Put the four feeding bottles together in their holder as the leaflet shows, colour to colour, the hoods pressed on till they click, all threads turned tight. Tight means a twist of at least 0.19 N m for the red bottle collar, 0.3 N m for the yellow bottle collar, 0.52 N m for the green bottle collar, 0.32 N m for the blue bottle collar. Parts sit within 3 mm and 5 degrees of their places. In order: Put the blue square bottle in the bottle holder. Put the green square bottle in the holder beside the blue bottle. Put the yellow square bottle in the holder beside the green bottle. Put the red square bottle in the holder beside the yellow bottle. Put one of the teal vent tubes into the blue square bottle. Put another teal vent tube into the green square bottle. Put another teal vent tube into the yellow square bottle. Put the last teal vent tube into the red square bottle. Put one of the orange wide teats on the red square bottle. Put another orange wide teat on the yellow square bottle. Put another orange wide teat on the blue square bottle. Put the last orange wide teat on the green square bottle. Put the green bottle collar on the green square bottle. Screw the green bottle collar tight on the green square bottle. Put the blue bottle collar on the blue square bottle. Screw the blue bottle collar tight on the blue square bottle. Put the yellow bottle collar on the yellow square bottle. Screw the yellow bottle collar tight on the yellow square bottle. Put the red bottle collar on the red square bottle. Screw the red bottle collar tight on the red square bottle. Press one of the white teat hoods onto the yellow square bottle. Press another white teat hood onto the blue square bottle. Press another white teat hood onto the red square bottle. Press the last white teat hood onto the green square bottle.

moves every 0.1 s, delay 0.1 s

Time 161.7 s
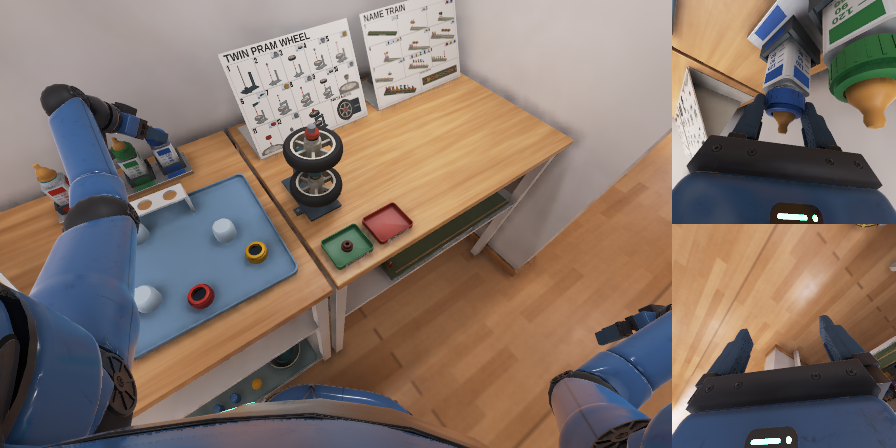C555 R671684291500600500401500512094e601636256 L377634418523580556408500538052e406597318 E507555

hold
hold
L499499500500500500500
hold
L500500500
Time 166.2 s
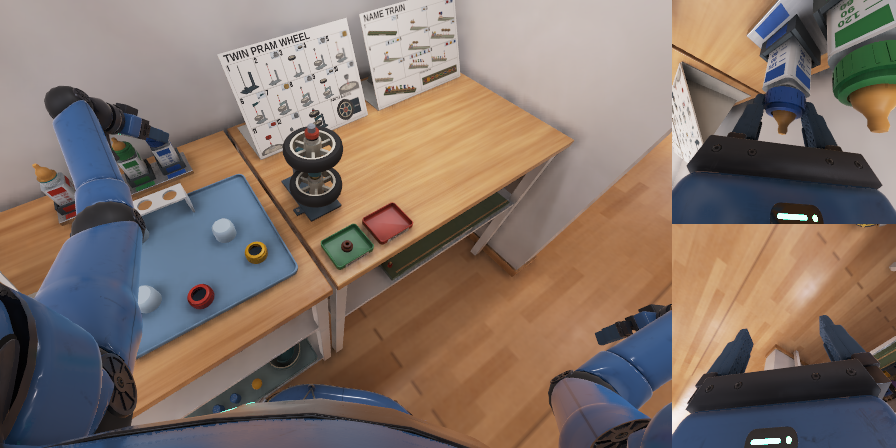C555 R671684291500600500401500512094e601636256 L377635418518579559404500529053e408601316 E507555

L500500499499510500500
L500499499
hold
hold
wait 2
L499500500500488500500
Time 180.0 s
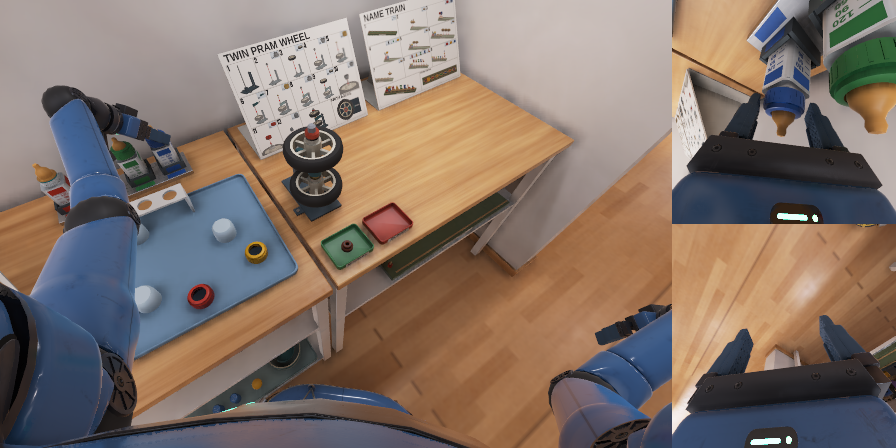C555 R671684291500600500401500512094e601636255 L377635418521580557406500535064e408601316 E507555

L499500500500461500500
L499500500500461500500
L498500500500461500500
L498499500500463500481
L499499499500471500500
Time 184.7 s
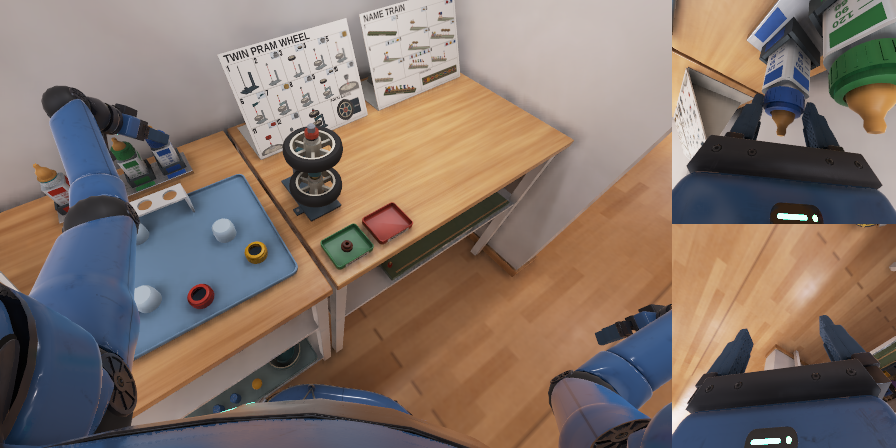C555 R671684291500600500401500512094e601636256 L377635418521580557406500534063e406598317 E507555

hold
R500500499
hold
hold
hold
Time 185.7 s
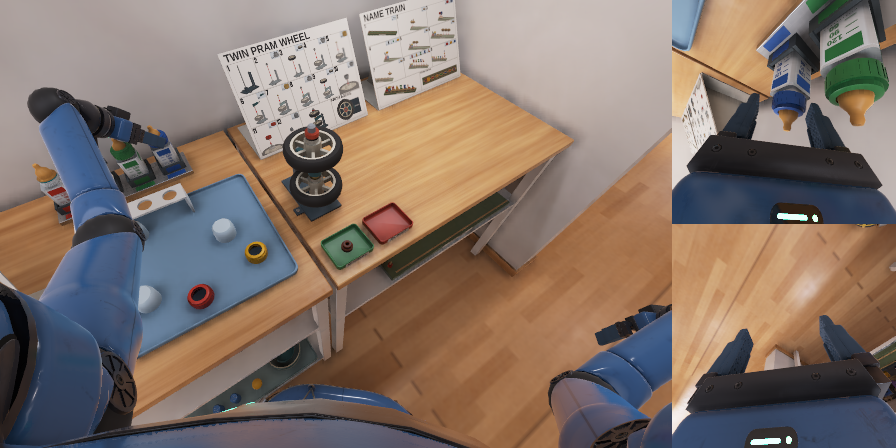C555 R671684291500600500401500512094e601636255 L378632409522580557407500536066e407606313 E507555

L527497458
L533500459
L537501461
L539503463
L540505465
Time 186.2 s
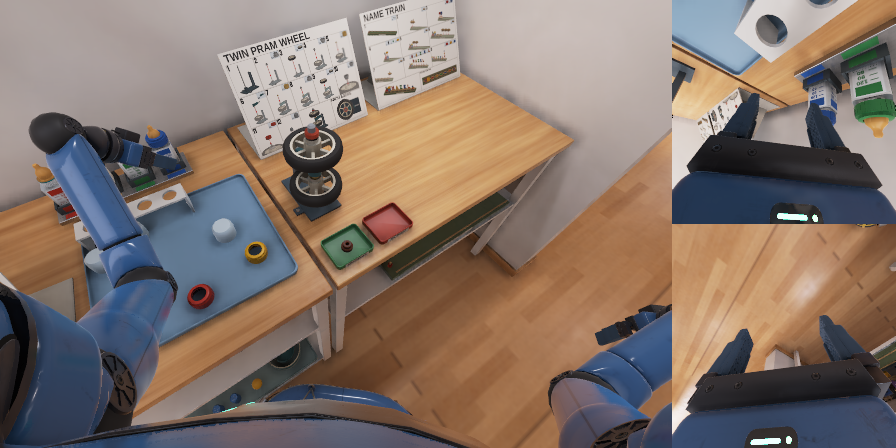C555 R671684291500600500401500512094e601636255 L394630387521579557406500535066e416627299 E507555

L541506467499499500500
L542506468499498500500
L543507468498495500500
L542508469496491500500
L542508470495489500500
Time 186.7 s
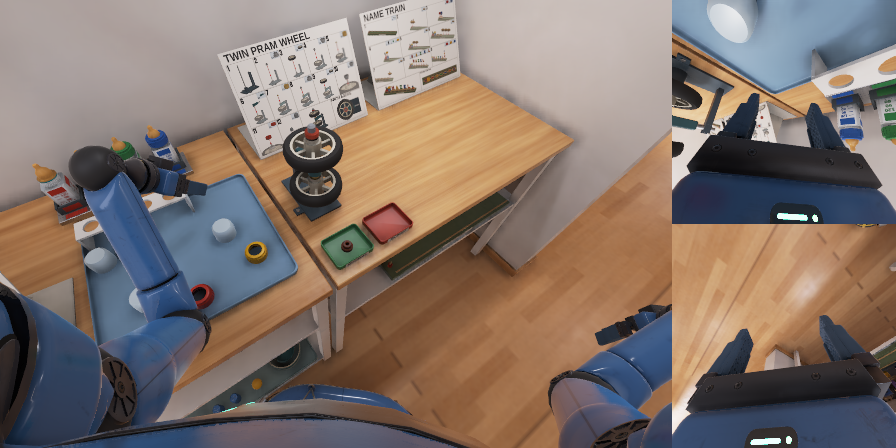C555 R671684291500600500401500512094e601636255 L417634368517581556404500529066e430640285 E507555

L542509470495488501500
L542510471496486501500
L542511471496485500500
L541513471497486499500
L538515472497487499500
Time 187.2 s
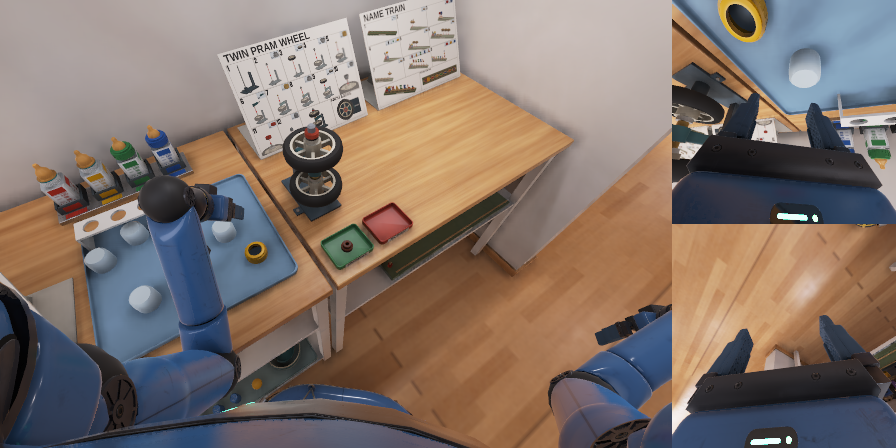C555 R671684291500600500401500512094e601636255 L440639352502585552400500503066e445648270 E507555

L530516476498489500500
L521516481499492500500
L512514486499495499500
L506511491499497499500
L502506496
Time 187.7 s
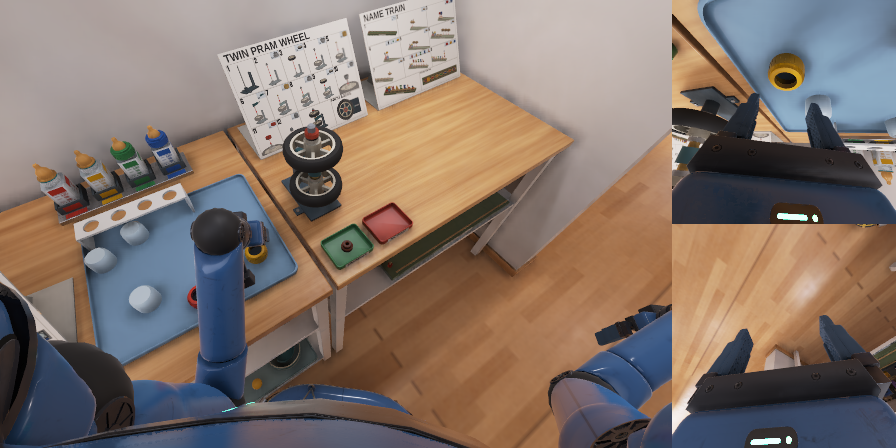C555 R671684291500600500401500512094e601636256 L452647341493586550401500487066e450650254 E507555

L501502499
hold
L500500500
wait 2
L500512500
L501524501
L501525500
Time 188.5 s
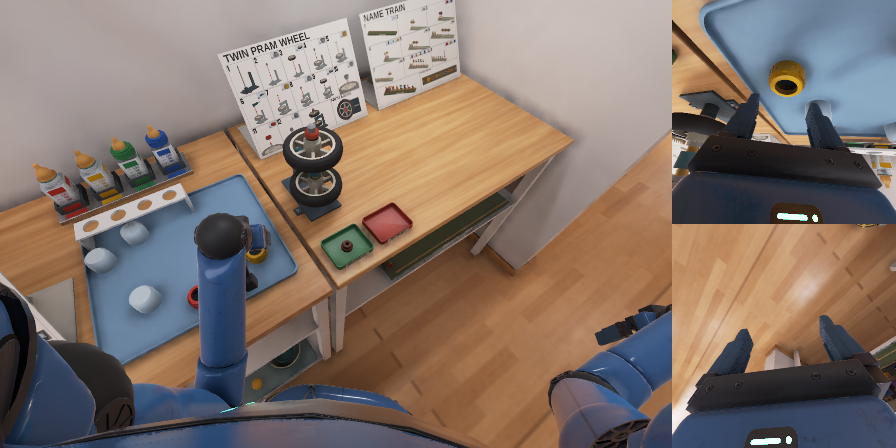C555 R671684291500600500401500512094e601636255 L452651341493587549401500486066e450651250 E507555

L500519499500500500478
L500512500
L500507500
hold
hold
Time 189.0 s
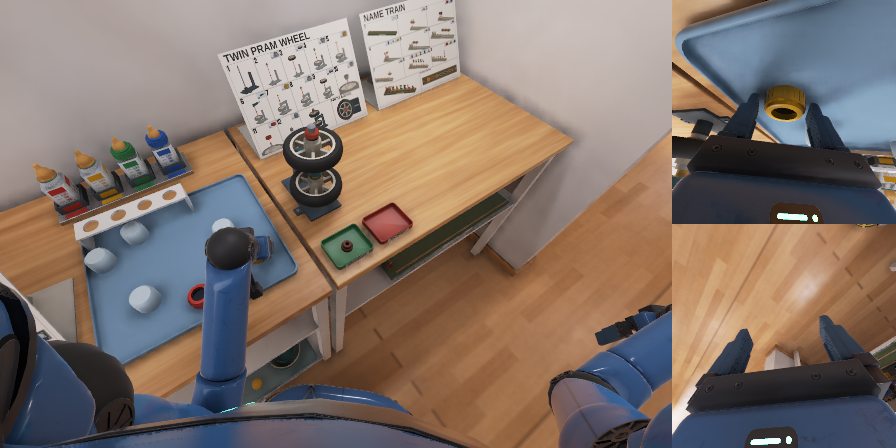C555 R671684291500600500401500512094e601636255 L453660341493587549401500486061e449651244 E507555

hold
hold
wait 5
L500490500
L499482501
L496482503500499500500
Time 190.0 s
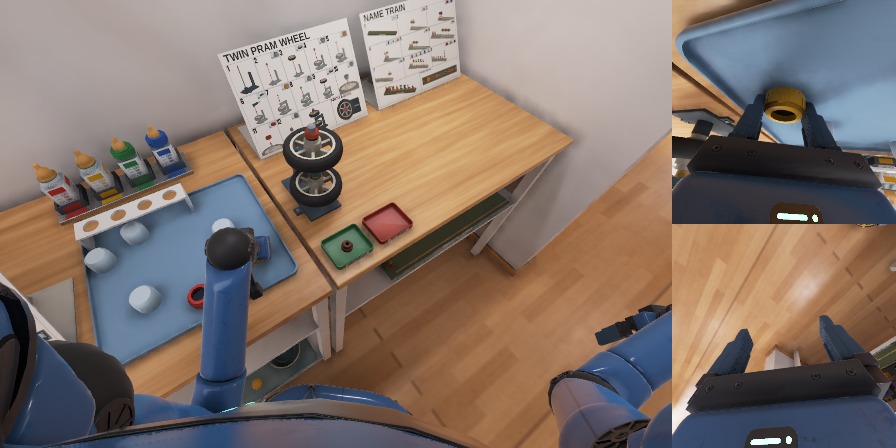C555 R671684291500600500401500512094e601636255 L453658341493587550401500486052e449651245 E507555

L492484507500498500500
L482480514500496500500
L472476521500495500500
L464476526499496501500
L461478527500497501500
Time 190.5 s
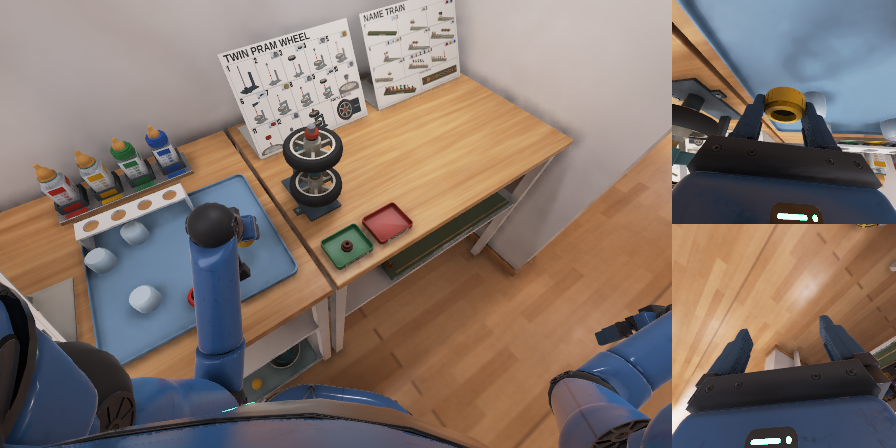C555 R671684291500600500401500512094e601636256 L445647347491587549402501481052e450650259 E507555

L459480526500499500500
L458481525500501500500
L458482525500503501500
L458484525500504501500
L457485524501504500500
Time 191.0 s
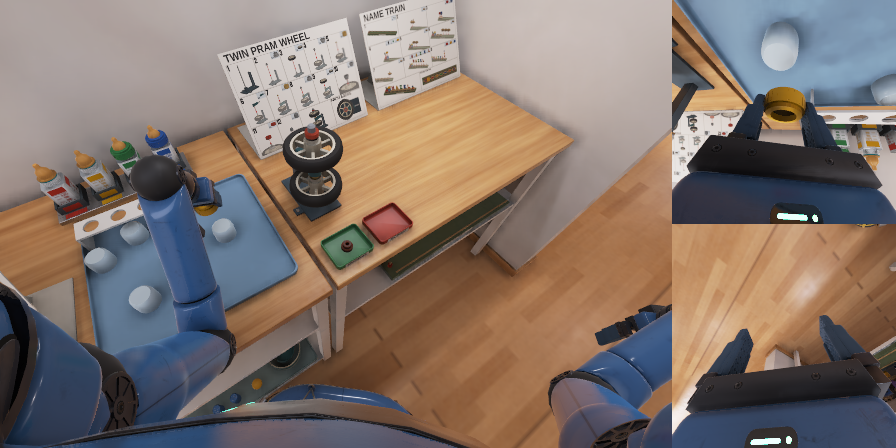C555 R671684291500600500401500512094e601636255 L422636362491587548402500482052e441644280 E507555

L456485522501503500500
L455485521
L454485521
L453486521
L453487520
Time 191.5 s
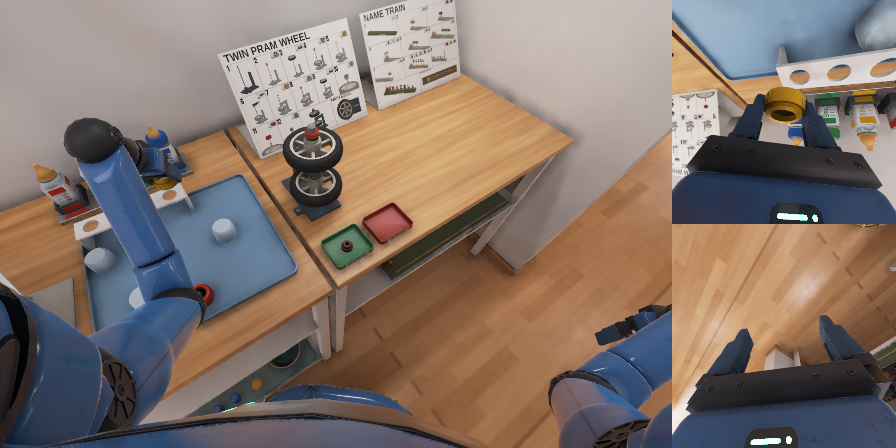C555 R671684291500600500401500512094e601636255 L400629373493587549401500486052e426634295 E507555

L453488519
L453488518
L452489517
L451490516
L451491515
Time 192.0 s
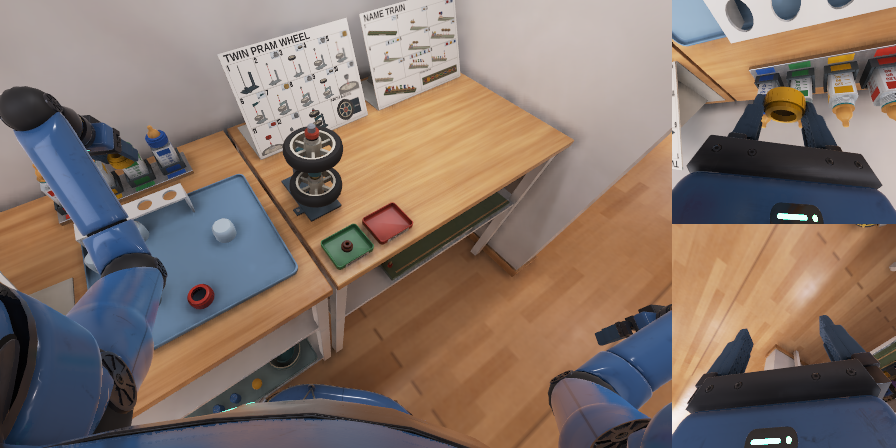C555 R671684291500600500401500512094e601636255 L374622384493587549401500486052e411620304 E507555

L451493514
L453495512
L457498510
L469501507
L481503504
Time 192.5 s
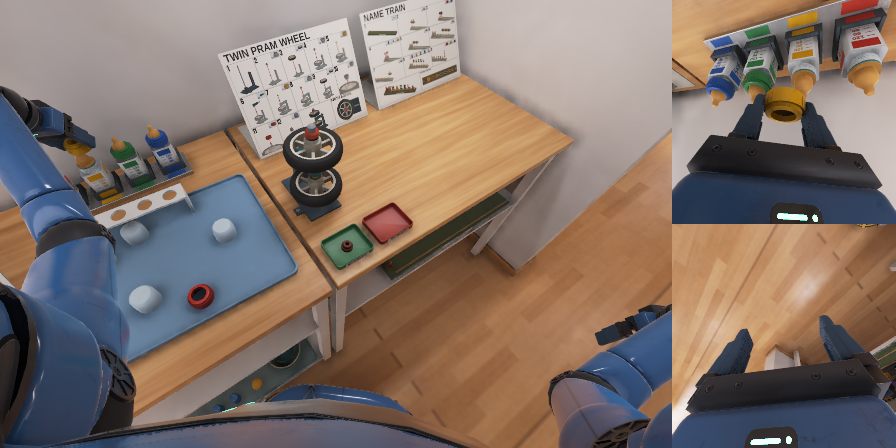C555 R671684291500600500401500512094e601636255 L345619392494587549401500486052e396601308 E507555

L491505503
L496506502
hold
hold
hold
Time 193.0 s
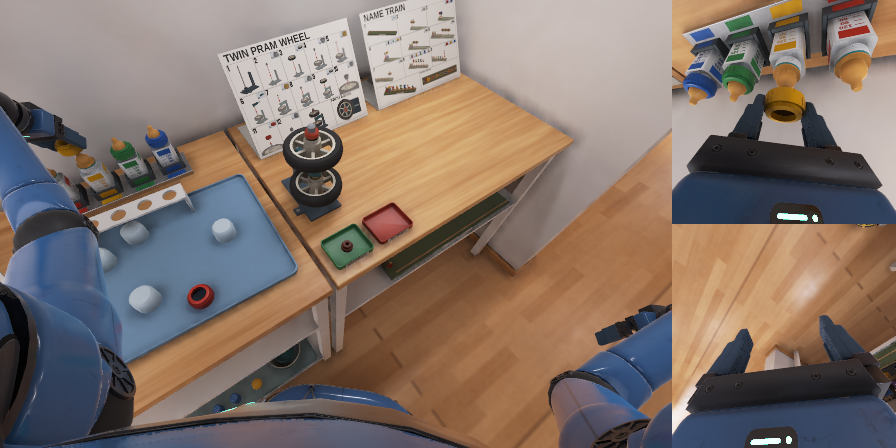C555 R671684291500600500401500512094e601636255 L339621393493587549401500486052e394597309 E507555

hold
hold
L501511500
L501521500
L500524500
L500521500
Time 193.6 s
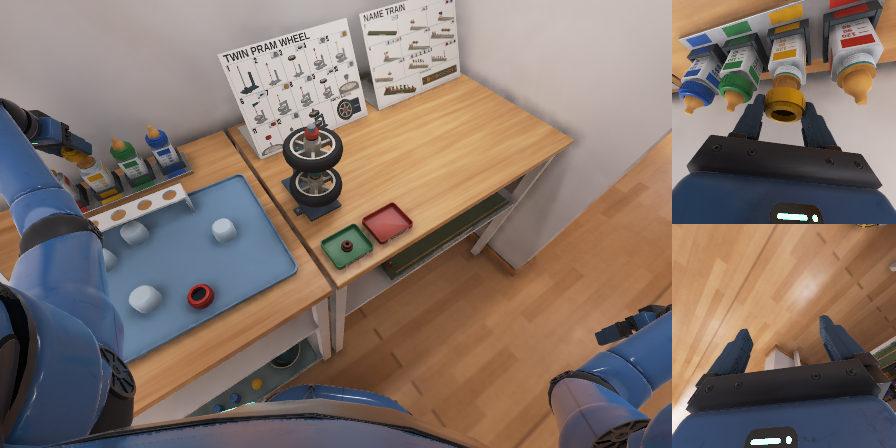C555 R671684291500600500401500512094e601636255 L339627393493587549401500486052e395599308 E507555

L500517500
L500512500
L500507500
L500505500500500500514
L500503500
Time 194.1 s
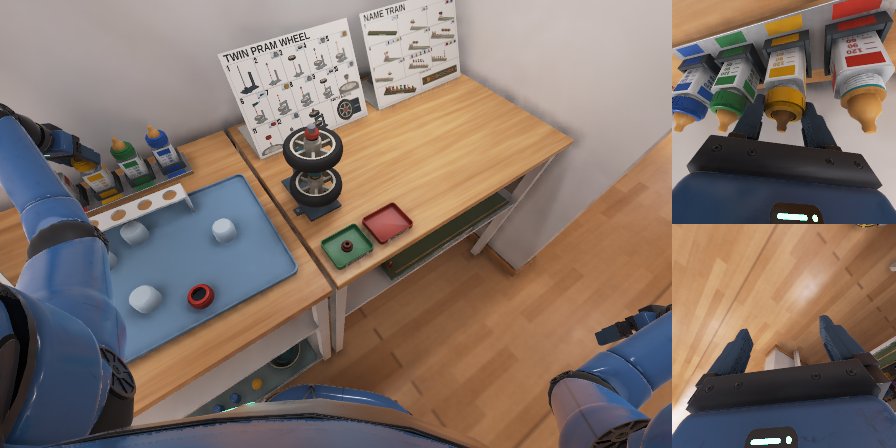C555 R671684291500600500401500512094e601636255 L339635394493587549401500486052e396602307 E507555

hold
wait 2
L500500500
hold
hold
L499498500505486501500
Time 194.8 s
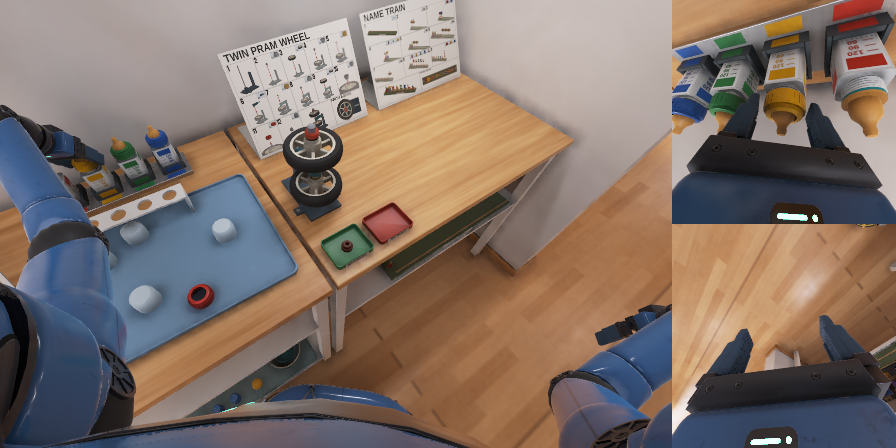C555 R671684291500600500401500512094e601636255 L339635394493587549401500486066e396602307 E507555

L498496499509471502500
L499498499506464502500
L499498499502462501500
L499499500500462500500
L499500499500462500500
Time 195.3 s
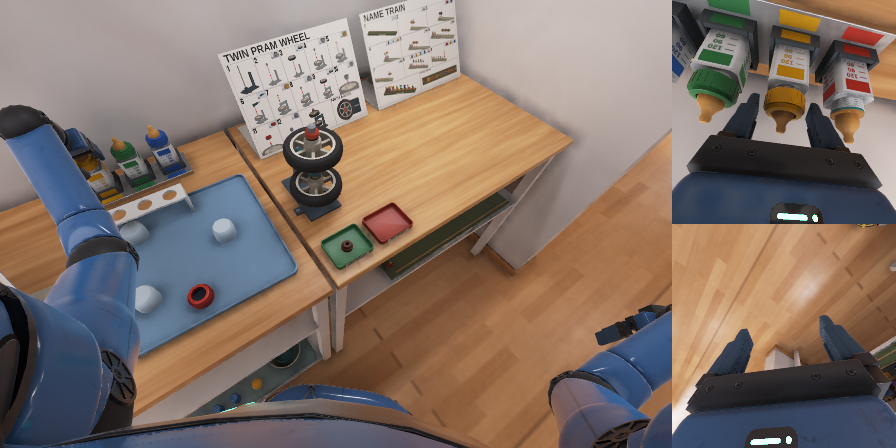C555 R671684291500600500401500512094e601636256 L339634393469582548416501446066e404612306 E507555

L499500498500461501500
L499499498500462501500
L500499498500466500500
L500499499500470500500
L500499499500476500479
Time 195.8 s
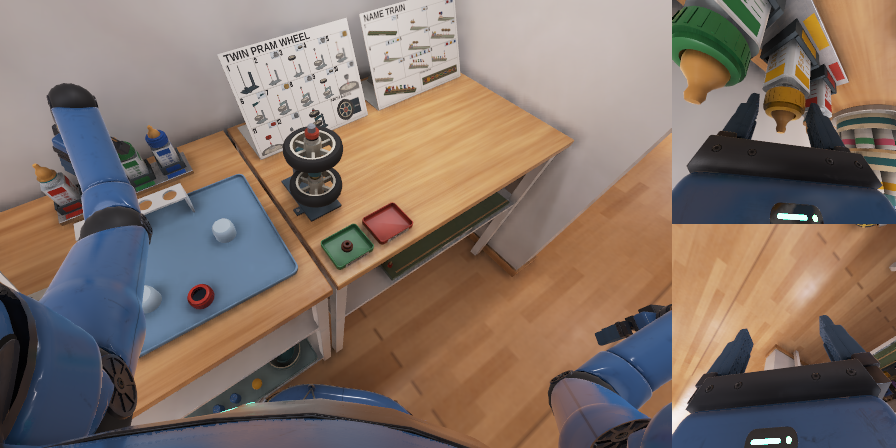C555 R671684291500600500401500512094e601636255 L338634393444582513479501402066e410602317 E507555

L500499499500487500500
hold
hold
hold
hold
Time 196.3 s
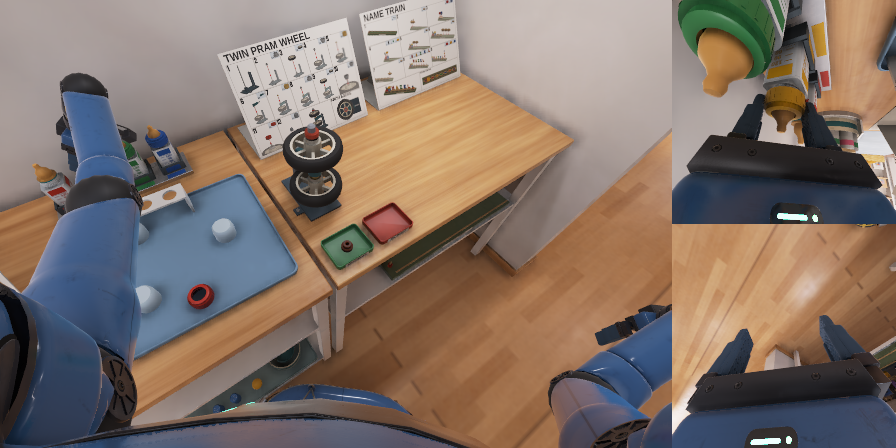C555 R671684291500600500401500512094e601636255 L338634392442582500501501400053e409592322 E507555

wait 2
L500500500500512500500
L500500501500525500500
L501500501500535499500
L501501502500543499500
L502501502500547500500
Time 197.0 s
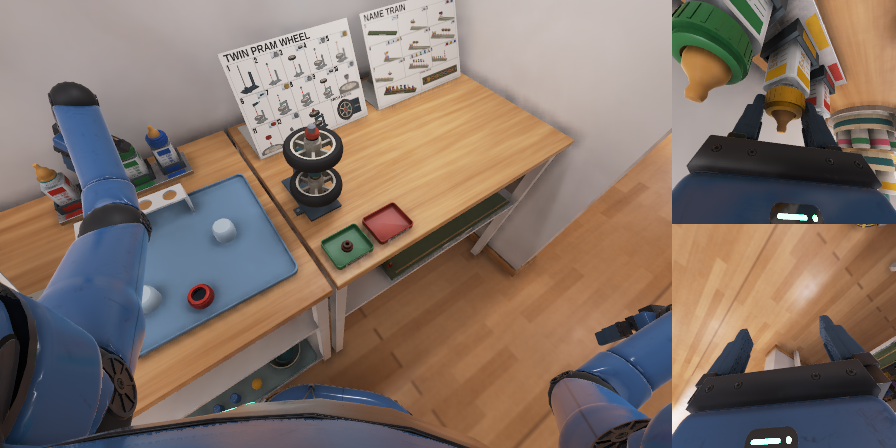C555 R671684291500600500401500512094e601636255 L338634393446582519468501405053e409605315 E507555

L502501502500548500500
L502501502499548500500
L503501501499547500500
L503501501500547500500
L503501500500546500511
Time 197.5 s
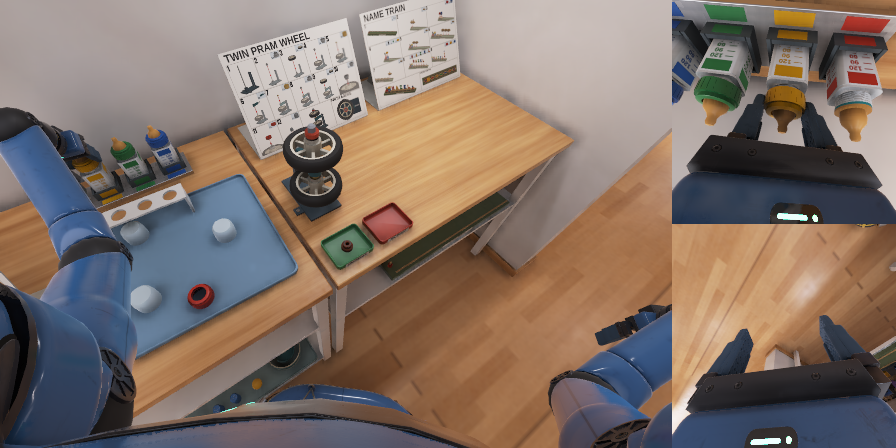C555 R671684291500600500401500512094e601636256 L339634394481582554406500466053e400610304 E507555

L502501500500535500500
L502500500500521500500
L502500500500510500500
hold
L499499499
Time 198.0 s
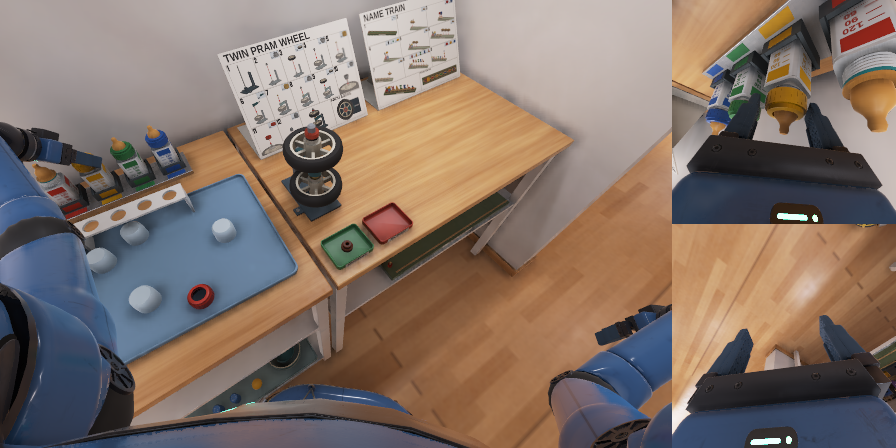C555 R671684291500600500401500512094e601636255 L340635394512582556402501519064e390596305 E507555

hold
hold
hold
hold
L499500500500488500500
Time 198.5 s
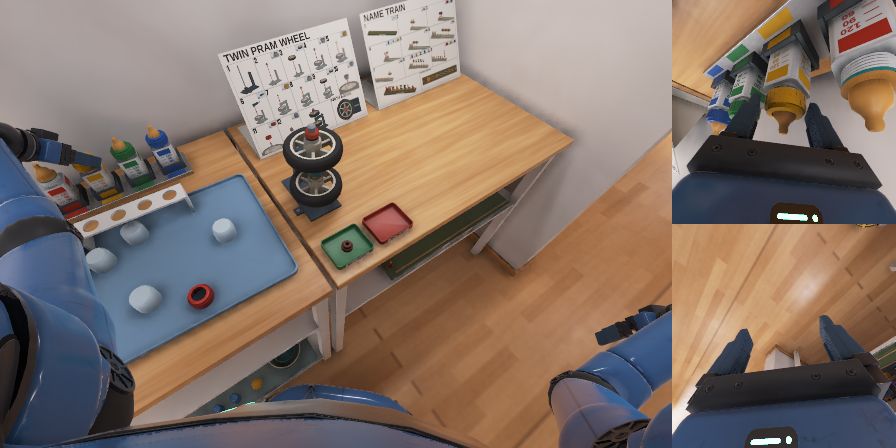C555 R671684291500600500401500512094e601636255 L340635393512582556402500520064e390596305 E507555

L499500500500475500500
L499500501499465500500
L498499501499457500500
L498500500500453500500
L498500499500452500500
